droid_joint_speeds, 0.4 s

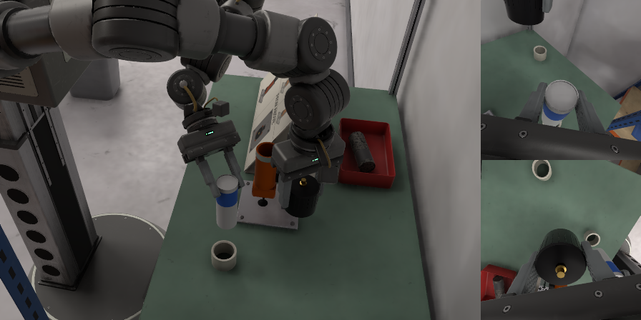R joints 117 18 -138 75 -58 34 -159, 632 -268 1073, 0 0 -100, -81 -58 0, 59. L joints 75 -5 -93 98 -38 -52 -68, 490 -228 1016, 53 -63 -57, -76 -65 0, 42. Torso joints 801. Base. Camera 622 -851 1704, -12 71 -70, 98 19 2

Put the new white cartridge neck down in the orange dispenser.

[0.00, 0.00, 0.00, 0.00, 0.00, 0.00, 0.00, 0.55, 0.27, 0.26, 0.43, 0.41, -0.92, 0.10, 0.76, 0.71, 0.000, 0.000, 0.000, 0.000]
